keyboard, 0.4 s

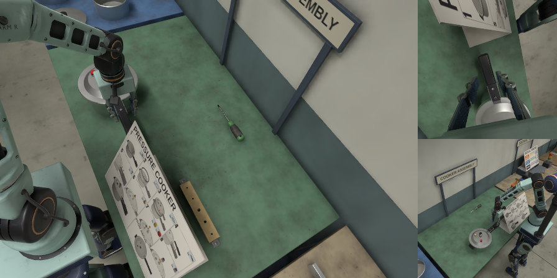R -206 729 504, 0 100 0, -89 0 -45, 50. Base. Camera 1767, 9 86 50, 99 -10 0

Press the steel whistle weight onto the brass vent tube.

> d6 r46 w23
